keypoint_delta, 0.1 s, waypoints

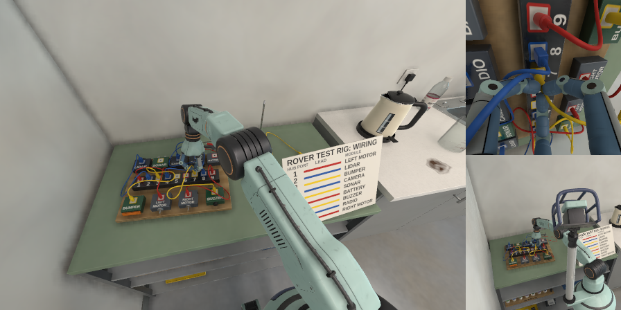R -175 622 493, -9 95 -31, -34 -32 -88, 5, tips 0 -13 136, 9 2 132, -8 3 131. Base. Camera 1554, 0 73 68, 100 0 0

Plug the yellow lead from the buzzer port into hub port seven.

R500514500499499496502502504t500499499i493498497m506498497 B500501500
